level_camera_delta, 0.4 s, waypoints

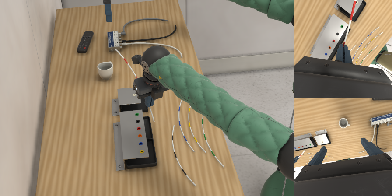R -179 803 1621, 0 100 0, -10 0 100, 110. L -38 952 1258, -14 94 31, 90 0 43, 2. Camera 1101, -3 60 80, 100 5 0

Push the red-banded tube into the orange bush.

R500500500 L480491474526478515498
